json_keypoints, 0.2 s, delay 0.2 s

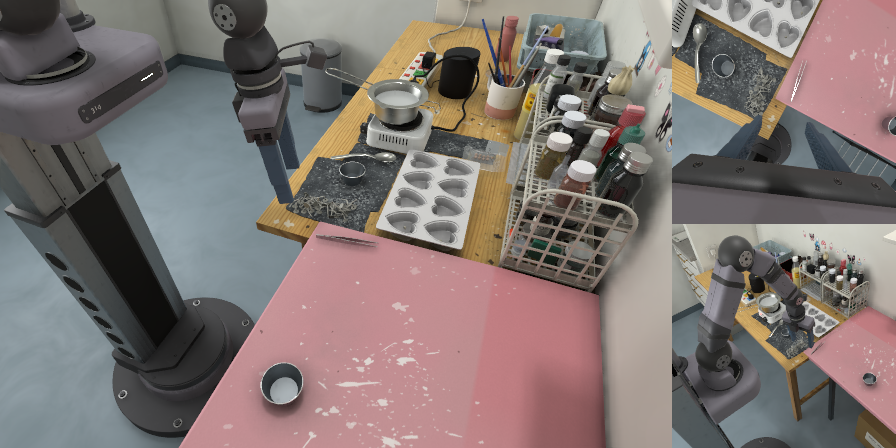R 437 58 142, 12 5 -99, 34 -94 -1, 80. Camera 726 -419 581, -28 65 -71, 92 38 -1
{"arm": {"points": [421.7, 51.3, 260.7, 419.6, 104.7, 142.2, 453.6, 10.6, 141.5]}}

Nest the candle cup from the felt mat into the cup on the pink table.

{"arm": {"points": [438.7, 139.0, 222.7, 435.6, 195.0, 105.4, 481.3, 106.0, 104.4]}}
